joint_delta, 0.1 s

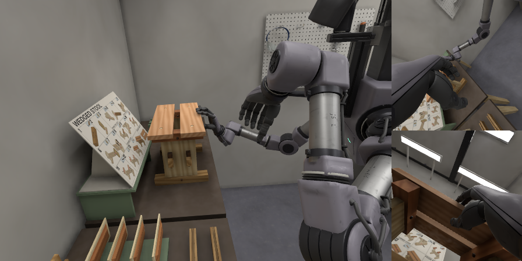R joints 31 3 75 143 -49 -124, 678 -72 1045, 76 62 19, -23 -2 97, 44, tips 15 37 125, 25 96 126, 5 96 125, -15 96 122, -40 102 103. L joints 57 59 137 115 -103 -6, 362 263 1174, 25 3 -97, -24 97 -3, 57, tips 15 -11 124, 24 -82 126, 5 -82 126, -14 -83 121, -36 -83 109. Torso joints 506. Base. Camera 320 813 1416, 35 -84 -40, -93 -36 -5

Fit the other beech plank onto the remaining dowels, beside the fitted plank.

R447521586504526527499t500500500i500501500m500500500r500500500l500500500 L500499500500499500501t500500500i500500500m500500500r500500500l500501500
